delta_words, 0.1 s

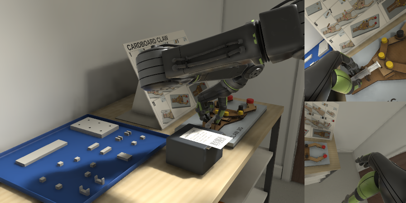R 533 88 1046, 0 100 0, -29 0 96, 96, tips 15 -12 123, 21 106 124, 4 106 125, -13 107 122, -28 104 102. L 187 400 974, 3 100 5, 84 0 -54, 12, tips 15 -33 124, 23 -60 125, 6 -60 125, -10 -42 56, -22 -42 51. Base. Camera 450, 0 33 94, 100 0 0

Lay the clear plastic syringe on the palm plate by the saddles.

R right 0 L right 1 down 2 away 2 tipaway 0 close 12t501489497i500505498m499505498r500500500l501500500 B500500500
